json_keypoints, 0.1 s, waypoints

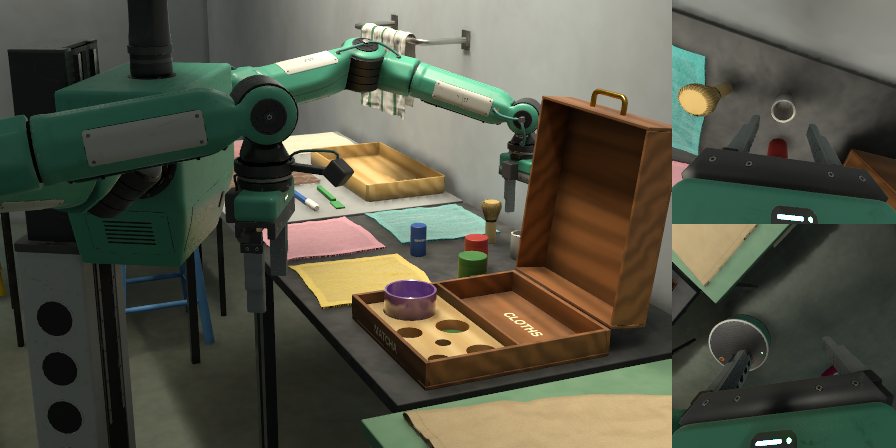R 364 -512 315, 0 0 -100, 0 -100 0, 110. L 690 506 111, 0 -1 -100, 59 -81 1, 70. Base. Camera 620 -1576 732, -15 94 -30, 99 16 -1
{"right": {"points": [364.5, -511.8, 434.5, 364.3, -446.7, 314.6, 364.3, -576.7, 314.5]}, "left": {"points": [689.4, 508.2, 231.0, 716.4, 470.2, 111.6, 663.3, 542.7, 110.4]}, "base": [0.0, 0.0, 0.000]}

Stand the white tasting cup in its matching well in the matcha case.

{"right": {"points": [364.2, -512.9, 434.1, 364.1, -447.8, 314.1, 364.1, -577.8, 314.1]}, "left": {"points": [691.1, 509.4, 217.1, 718.7, 471.8, 97.7, 665.7, 544.4, 96.5]}, "base": [0.1, 0.0, -0.001]}
